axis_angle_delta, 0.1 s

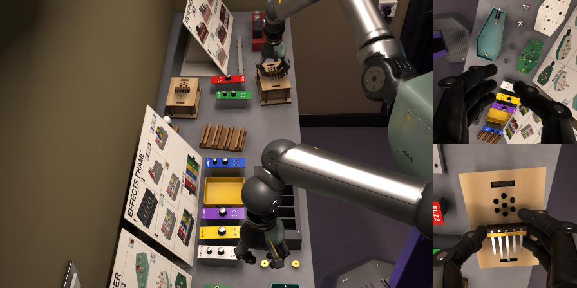R 96 -791 96, -3 -5 -100, -95 32 1, 51, tips 0 -33 145, 23 26 146, 0 36 147, -23 29 146. L 563 -3 329, 0 0 -100, 98 -18 0, 22, tips 0 21 145, 23 -19 147, 0 -19 147, -23 -19 147. Base. Camera 819 468 1304, -23 -63 -74, -91 41 -6

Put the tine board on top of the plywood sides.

right position: 0.0 0.0 -0.4; gripper: 3.7; thumb: 0.0 0.9 -0.2; index: 0.0 -0.1 0.0; middle: 0.0 -1.0 -0.2; ring: 0.0 -0.2 -0.1
left position: 0.0 0.0 0.0; gripper: 2.2; thumb: 0.0 0.0 -0.1; index: 0.0 0.0 0.0; middle: 0.0 0.0 0.0; ring: 0.0 0.0 0.0
base: 0.0 0.0 0.0
